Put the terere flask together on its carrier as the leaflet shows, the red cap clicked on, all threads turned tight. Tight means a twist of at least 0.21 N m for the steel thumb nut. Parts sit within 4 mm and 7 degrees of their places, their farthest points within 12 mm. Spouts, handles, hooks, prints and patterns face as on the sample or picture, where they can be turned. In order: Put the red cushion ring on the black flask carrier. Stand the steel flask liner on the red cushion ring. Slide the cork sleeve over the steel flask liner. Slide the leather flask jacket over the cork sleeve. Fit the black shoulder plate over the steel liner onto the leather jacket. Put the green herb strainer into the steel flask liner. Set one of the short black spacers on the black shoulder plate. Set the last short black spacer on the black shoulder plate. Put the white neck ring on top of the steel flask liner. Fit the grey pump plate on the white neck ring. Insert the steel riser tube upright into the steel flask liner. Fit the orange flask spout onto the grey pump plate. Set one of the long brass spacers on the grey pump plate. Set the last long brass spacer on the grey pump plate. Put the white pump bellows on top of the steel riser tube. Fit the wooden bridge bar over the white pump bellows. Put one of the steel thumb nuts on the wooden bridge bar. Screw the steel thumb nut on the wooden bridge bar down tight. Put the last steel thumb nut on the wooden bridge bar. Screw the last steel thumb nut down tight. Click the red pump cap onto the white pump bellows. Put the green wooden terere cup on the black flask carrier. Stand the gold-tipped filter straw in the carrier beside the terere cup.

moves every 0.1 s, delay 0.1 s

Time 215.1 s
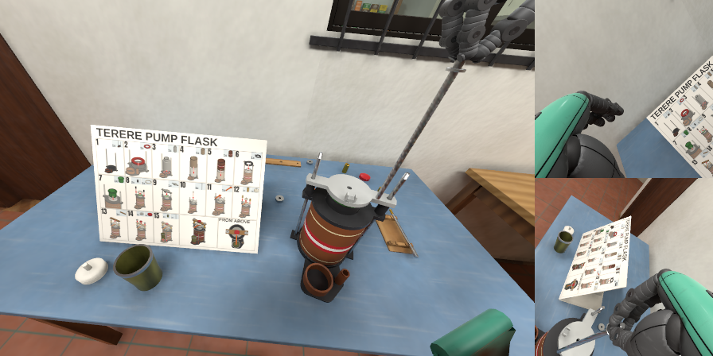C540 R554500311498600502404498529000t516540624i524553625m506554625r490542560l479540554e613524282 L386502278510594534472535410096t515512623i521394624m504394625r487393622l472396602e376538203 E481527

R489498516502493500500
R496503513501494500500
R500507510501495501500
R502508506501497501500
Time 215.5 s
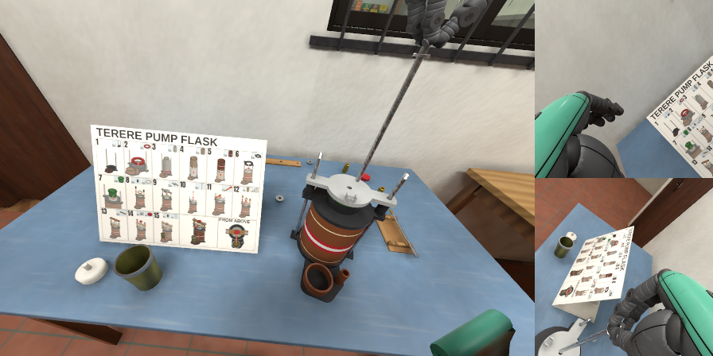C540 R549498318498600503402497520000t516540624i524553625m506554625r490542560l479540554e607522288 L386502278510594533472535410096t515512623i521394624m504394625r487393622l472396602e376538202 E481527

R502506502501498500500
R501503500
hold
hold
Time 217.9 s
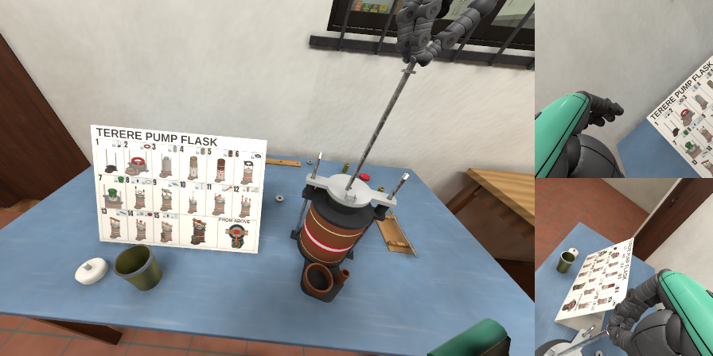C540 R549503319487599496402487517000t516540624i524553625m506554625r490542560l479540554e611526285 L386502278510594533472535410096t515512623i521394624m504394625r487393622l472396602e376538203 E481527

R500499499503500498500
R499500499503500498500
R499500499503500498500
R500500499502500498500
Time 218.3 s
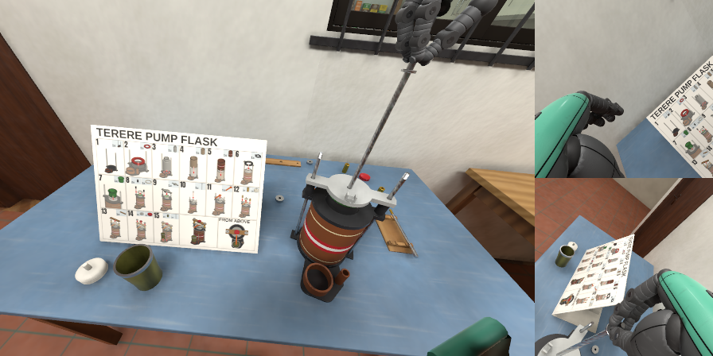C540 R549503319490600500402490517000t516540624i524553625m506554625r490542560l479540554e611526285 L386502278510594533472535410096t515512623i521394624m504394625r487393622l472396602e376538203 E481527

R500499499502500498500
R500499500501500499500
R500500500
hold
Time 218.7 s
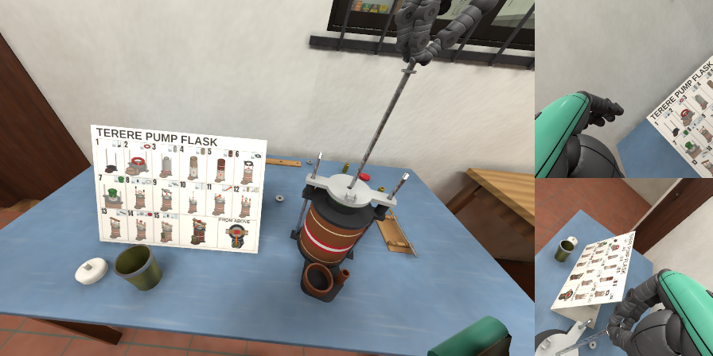C540 R549503319493600503402492516000t516540624i524553625m506554625r490542560l479540554e610525285 L386502278510594534472535410096t515512623i521394624m504394625r487393622l472396602e376538203 E481527

hold
hold
R501499500
R501500501
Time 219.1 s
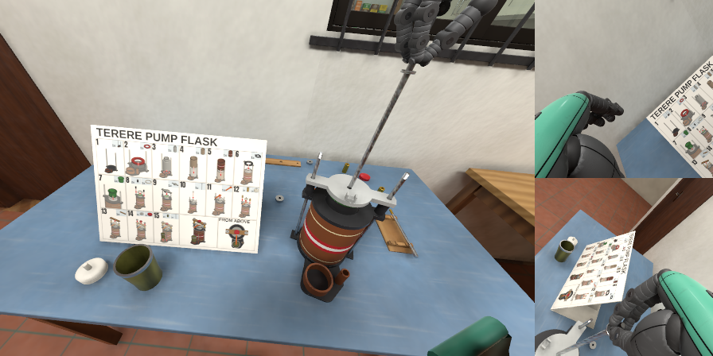C540 R549503319493600503402492516000t516540624i524553625m506554625r490542560l479540554e610525285 L386502278510594533472535410096t515512623i521394624m504394625r487393622l472396602e376538203 E481527

R502500501
hold
hold
R501500501
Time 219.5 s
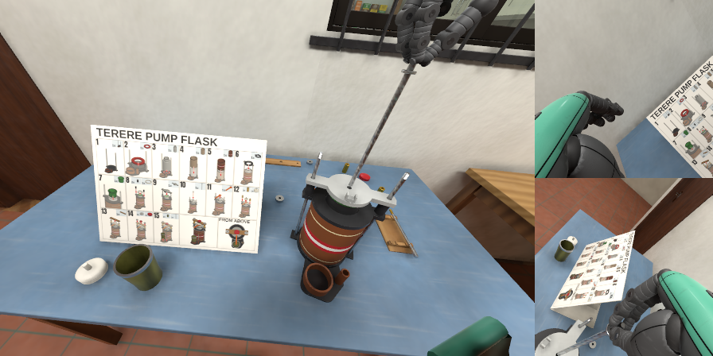C540 R549503319493600503402492516000t516540624i524553625m506554625r490542560l479540554e610526285 L386502278510594533472535410096t515512623i521394624m504394625r487393622l472396602e376538203 E481527

hold
hold
hold
R500499498
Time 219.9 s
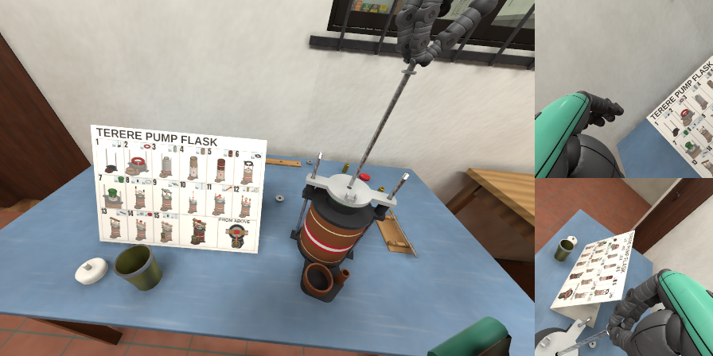C540 R550503320493600503402492516000t516540624i524553625m506554625r490542560l479540554e610526285 L386502278510594533472535410096t515512623i521394624m504394625r487393622l472396602e376538202 E481527

R498499497
R498499497
R497500497
R498500497
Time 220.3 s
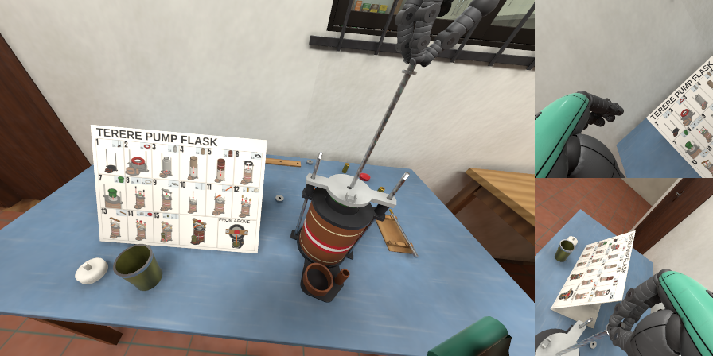C540 R549503319493600503402492517000t516540624i524553625m506554625r490542560l479540554e610526285 L386502278510594534472535410096t515512623i521394624m504394625r487393622l472396602e376538203 E481527

R498500497
R498499496
R497499497
R498499498
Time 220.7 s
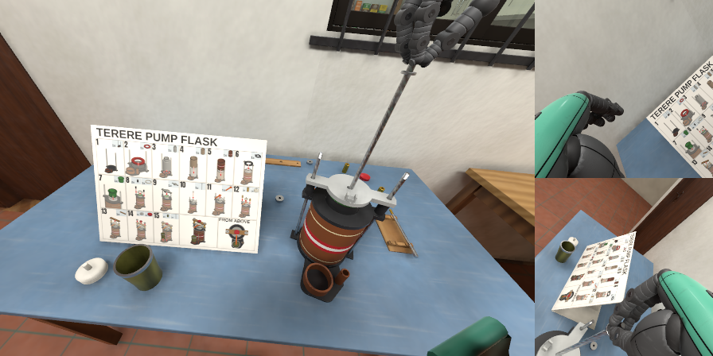C540 R548503318493600503402492517000t516540624i524553625m506554625r490542560l479540554e611526285 L386502278510594533472535410096t515512623i521394624m504394625r487393622l472396602e376538203 E481527

hold
hold
hold
R501500501
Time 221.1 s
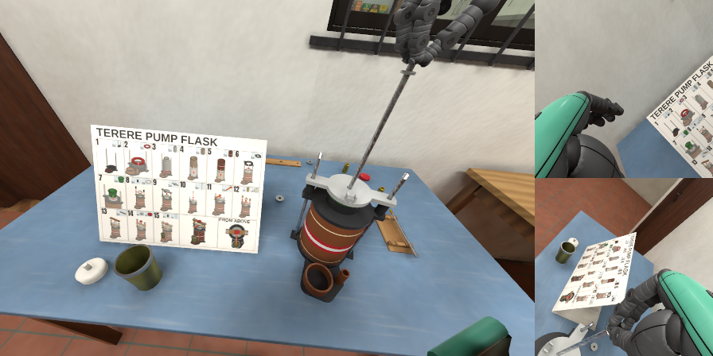C540 R548503317493600503402492516000t516540624i524553625m506554625r490542560l479540554e611526285 L386502278510594533472535410096t515512623i521394624m504394625r487393622l472396602e376538203 E481527

R502499502
R502499502
R501499502
R501499502
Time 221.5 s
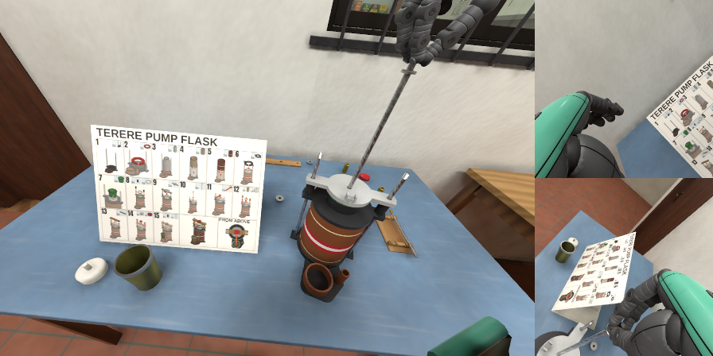C540 R548503318493600503402492516000t516540624i524553625m506554625r490542560l479540554e610526285 L386502278510594533472535410096t515512623i521394624m504394625r487393622l472396602e376538203 E481527

R501499503
R502499503
R502499502
R501499501
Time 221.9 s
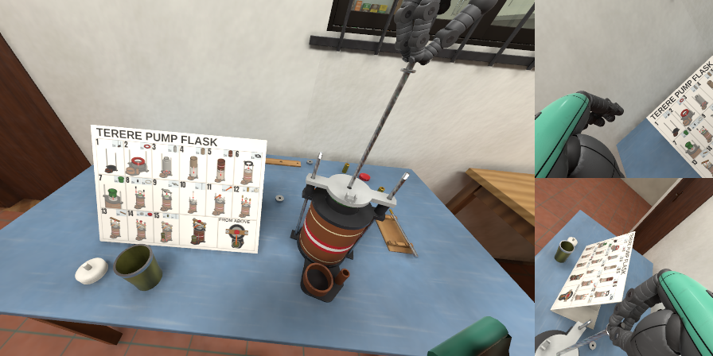C540 R549503319493600503402492516000t516540624i524553625m506554625r490542560l479540554e610525286 L386502278510594534472535410096t515512623i521394624m504394625r487393622l472396602e376538203 E481527

hold
hold
R500500500
R501501500
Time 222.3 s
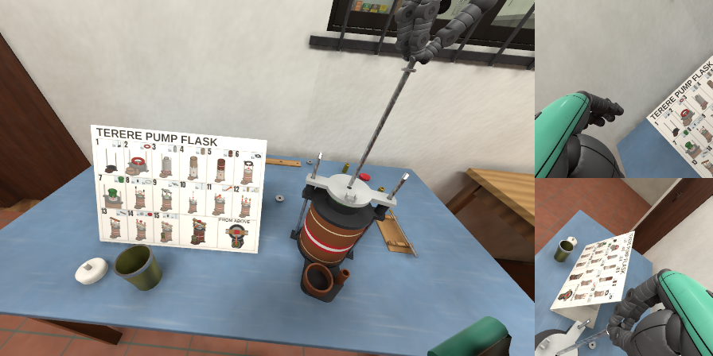C540 R549502319493600503402492517000t516540624i524553625m506554625r490542560l479540554e610525286 L386502278510594533472535410096t515512623i521394624m504394625r487393622l472396602e376538203 E481527

R501502500
R501503500
R500503500
R501503501
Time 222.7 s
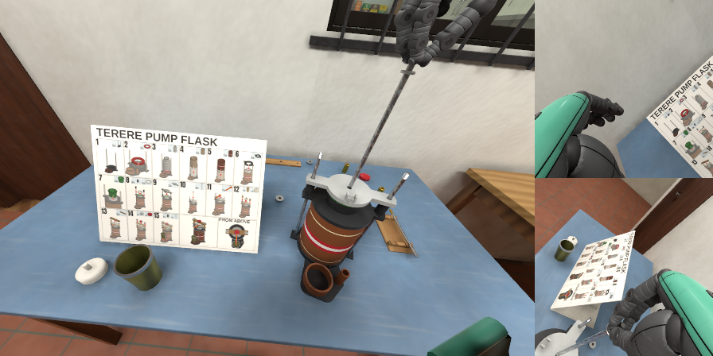C540 R549503320493600503402492516000t516540624i524553625m506554625r490542560l479540554e610526285 L386502278510594533472535410096t515512623i521394624m504394625r487393622l472396602e376538203 E481527

R501502501
R501502500
R500502500
hold
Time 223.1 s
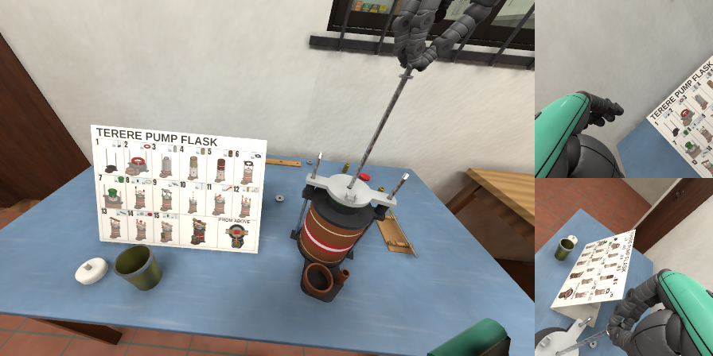C540 R550505320493600503402492516000t516540624i524553625m506554625r490542560l479540554e611526285 L386502278510594533472535410096t515512623i521394624m504394625r487393622l472396602e376538202 E481527

R500501500
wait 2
R500500500
R500499500
R500498500
hold
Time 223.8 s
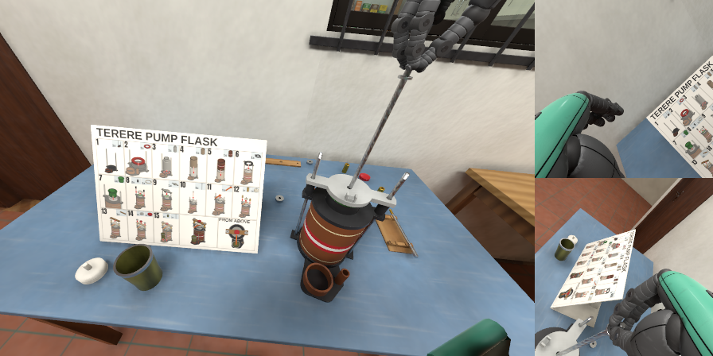C540 R549505320493600503402492516000t516540624i524553625m506554625r490542560l479540554e611526285 L386502278510594533472535410096t515512623i521394624m504394625r487393622l472396602e376538203 E481527

R500497499
R500497499
R500497500
R501497500e500497497
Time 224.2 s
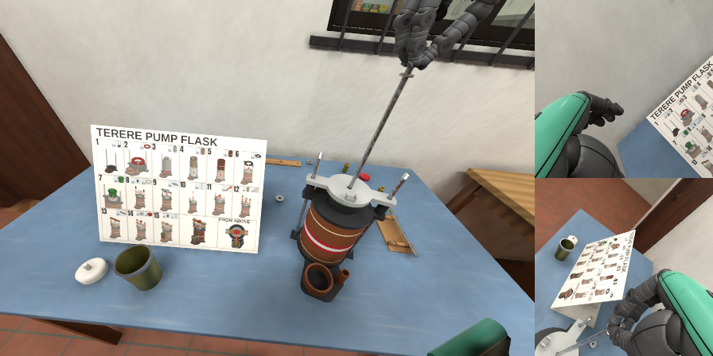C540 R549504320493600503402492516000t516540624i524553625m506554625r490542560l479540554e611526285 L386502278510594533472535410096t515512623i521394624m504394625r487393622l472396602e376538203 E481527

hold
hold
hold
R499499499
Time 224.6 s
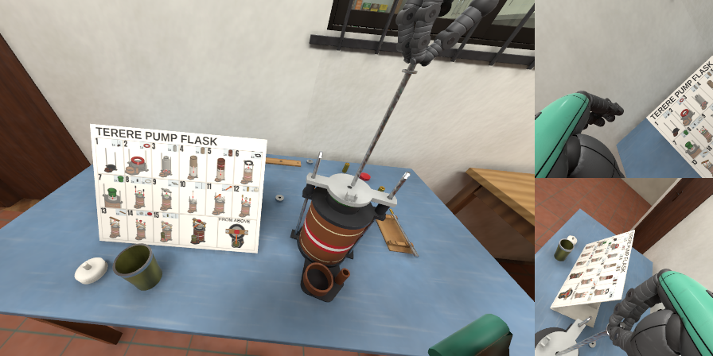C540 R550503320493600503402492517000t516540624i524553625m506554625r490542560l479540554e611525284 L386501278510594533472535410096t515512623i521394624m504394625r487393622l472396602e376538203 E481527

R498499497
R497499496
R497499497
R498499497
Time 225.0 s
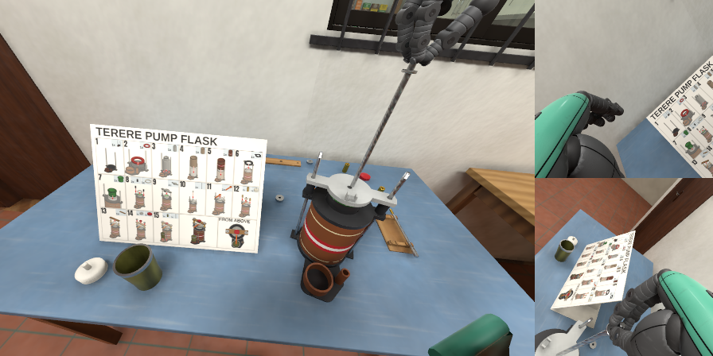C540 R549503319493600503402492517000t516540624i524553625m506554625r490542560l479540554e611525284 L386501278510594533472535410096t515512623i521394624m504394625r487393622l472396602e376538203 E481527

R498500497
R498500497
R498499497
hold
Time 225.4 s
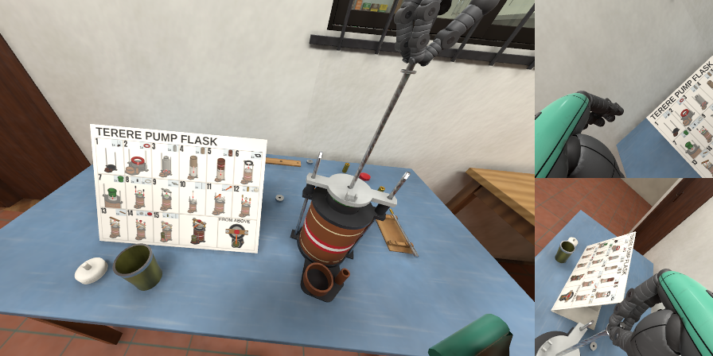C540 R548503318493600503402492516000t516540624i524553625m506554625r490542560l479540554e611525284 L386501278510594533472535410096t515512623i521394624m504394625r487393622l472396602e376538203 E481527

hold
hold
R501500501
R502500502
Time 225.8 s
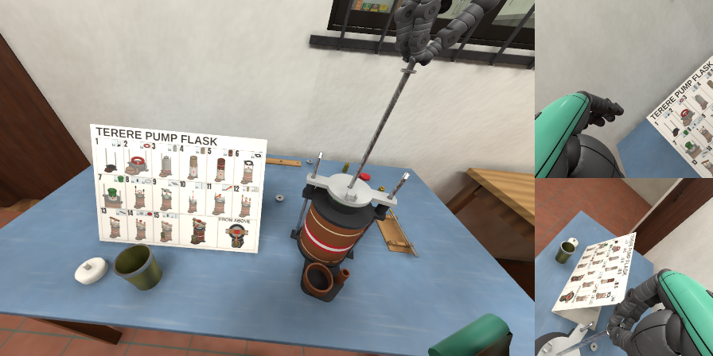C540 R548503317493600503402492516000t516540624i524553625m506554625r490542560l479540554e611525285 L386501278510594533472535410096t515512623i521394624m504394625r487393622l472396602e376538203 E481527

R503500503
R503500503
R502500503
R502500503
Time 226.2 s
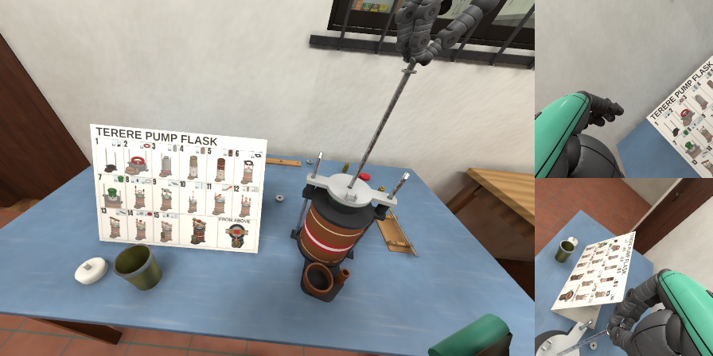C540 R549503318493600503402492517000t516540624i524553625m506554625r490542560l479540554e611525285 L386501278510594533472535410096t515512623i521394624m504394625r487393622l472396602e376538203 E481527

R502500503
R503499503
hold
hold
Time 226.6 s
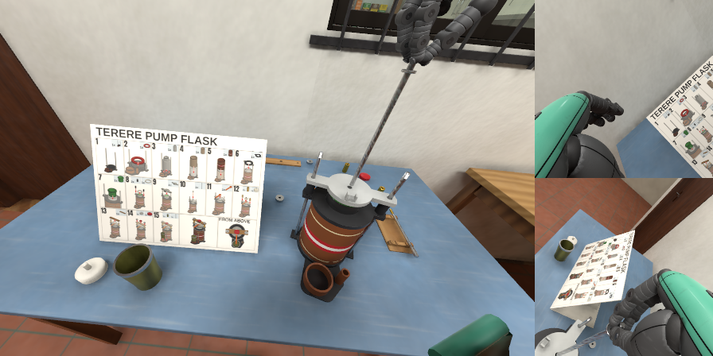C540 R550503320493600503402492516000t516540624i524553625m506554625r490542560l479540554e611525285 L386501278510594533472535410096t515512623i521394624m504394625r487393622l472396602e376538203 E481527

hold
R500501500
hold
R500502500
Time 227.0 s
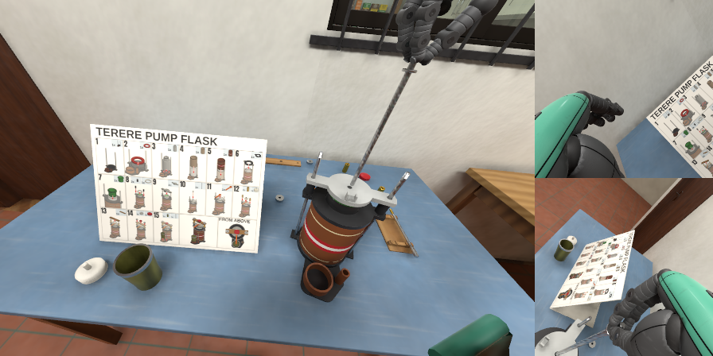C540 R550503320493600503402492516000t516540624i524553625m506554625r490542560l479540554e611525285 L386501278510594534472535410096t515512623i521394624m504394625r487393622l472396602e376538203 E481527

R499502499
R499503499
R500503500
R500502500
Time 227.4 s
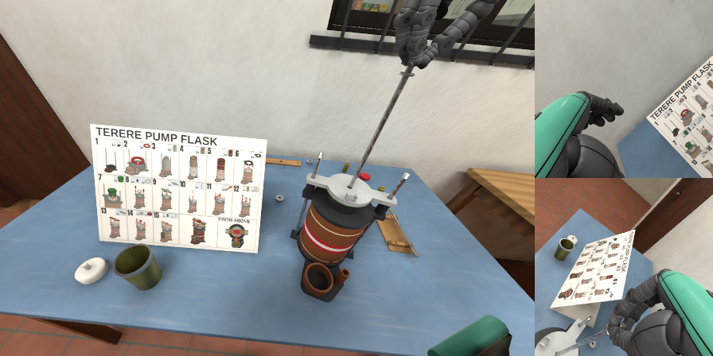C540 R549504320493600503402492516000t516540624i524553625m506554625r490542560l479540554e611526284 L386501278510594533472535410096t515512623i521394624m504394625r487393622l472396602e376538203 E481527

R500502500
hold
R500501499
hold
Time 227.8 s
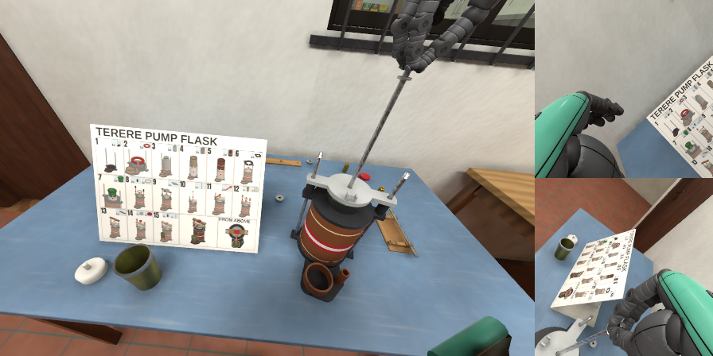C540 R549505320493600503402492516000t516540624i524553625m506554625r490542560l479540554e612526284 L386501278510594533472535410096t515512623i521394624m504394625r487393622l472396602e376538203 E481527

R500500500
hold
hold
R500510499
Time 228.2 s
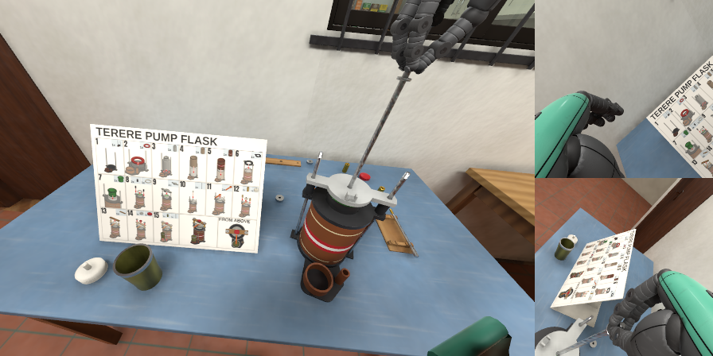C540 R549505320493600503402492516000t516540624i524553625m506554625r490542560l479540554e612526284 L386501278510594534472535410096t515512623i521394624m504394625r487393622l472396602e376538203 E481527

R500521499
R500528499
R500531499
R500532499501500500500
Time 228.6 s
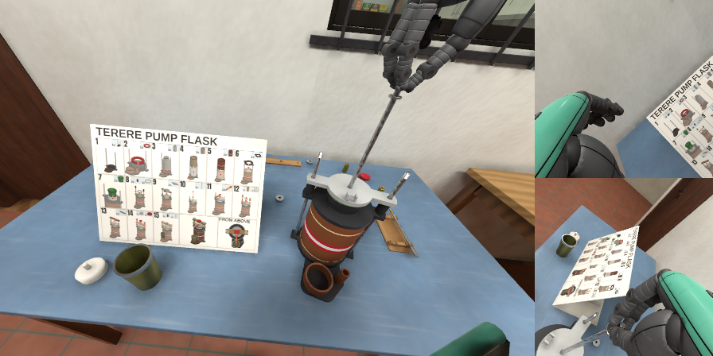C540 R549513320493600503402492516000t516540624i524553625m506554625r490542560l479540554e616529279 L386501278510594533472535410096t515512623i521394624m504394625r487393622l472396602e376538203 E481527

R500532499
R500532499
R500533499
R500532499
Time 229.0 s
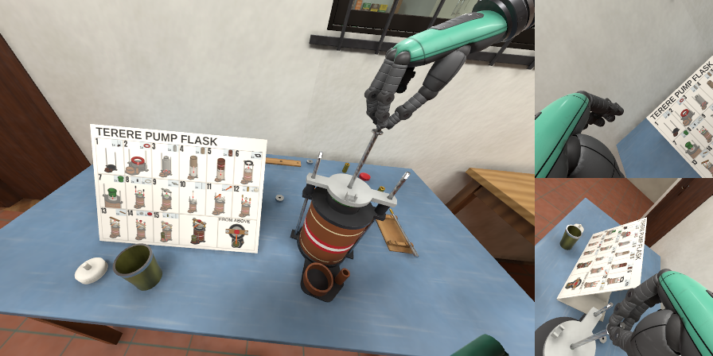C540 R549527319493600503402492516000t516540624i524553625m506554625r490542560l479540554e621531269 L386501278510594533472535410096t515512623i521394624m504394625r487393622l472396602e376538203 E481527

R500532499
R500532499501500500500
R500533499
R500532499e504501485
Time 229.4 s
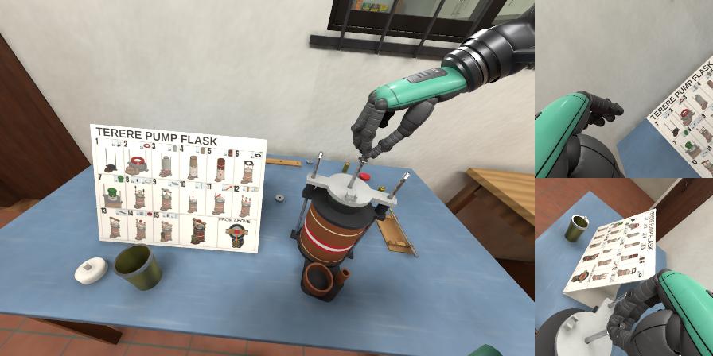C540 R549541319493600504402492516000t516540624i524553625m506554625r490542560l479540554e625531259 L386501278510594533472535410096t515512623i521394624m504394625r487393622l472396602e376538203 E481527

R500531499
R500524499
R501517499
R501508500
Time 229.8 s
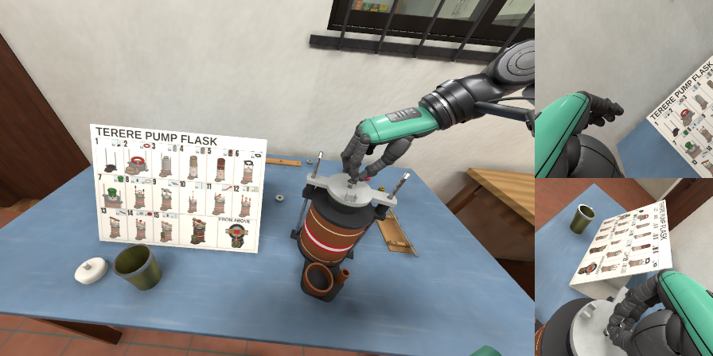C540 R549554318493600504402492516000t516540624i524553625m506554625r490542560l479540554e626531253 L386501278510594533472535410096t515512623i521394624m504394625r487393622l472396602e376538203 E481527

hold
hold
hold
Ri499498500
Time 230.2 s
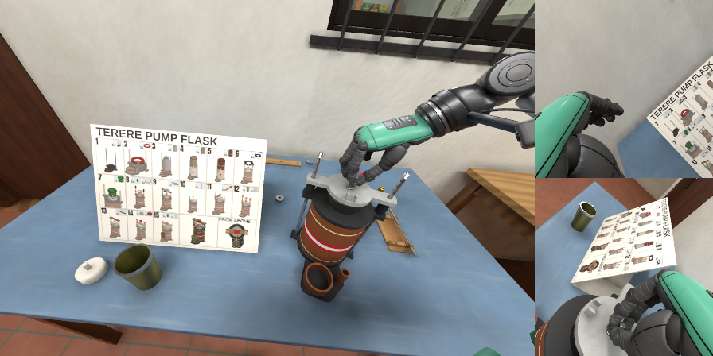C540 R549556319493600504402492516000t516540624i524553625m506554625r490542560l479540554e626531252 L386501278510594534472535410096t515512623i521394624m504394625r487393622l472396602e376538203 E481527

Rt499500500i499501500m500501499r500499501l500500501
Rt499495500i500506500m500505500r500500502l500499503
Rt499491500i500510500m500508500r500501504l500499504
Rt499491501m500508501r500501503l500499504
Rr500500502l500500502
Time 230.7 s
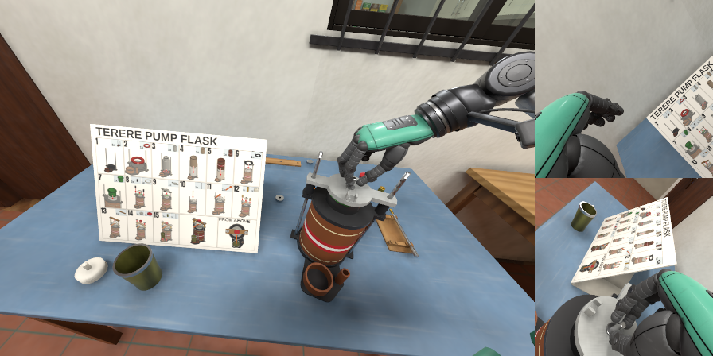C540 R549556319493600504402492516011t515534624i524560625m506560625r490542563l479539558e626531252 L386501278510594533472535410096t515512623i521394624m504394625r487393622l472396602e376538203 E481527

Rm500502500r500499501l500500501
Rr500499501
R500498500
R500490500t500501500r500499501
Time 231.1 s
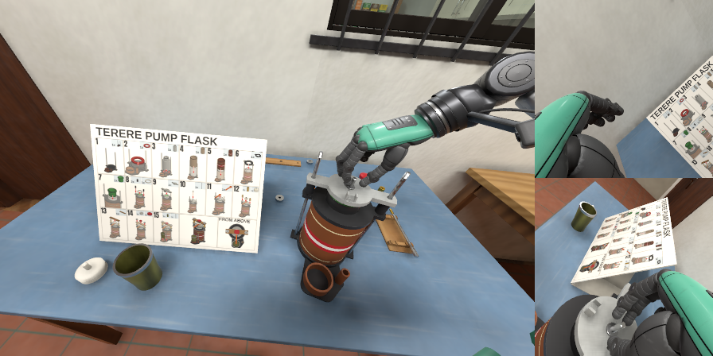C540 R549556319493600504402492516019t515530625i524563625m506563625r490541565l478539559e626531252 L386501278510594534472535410096t515512623i521394624m504394625r487393622l472396602e376538203 E481527

R500481499
R500476499
R500477500
R500486500
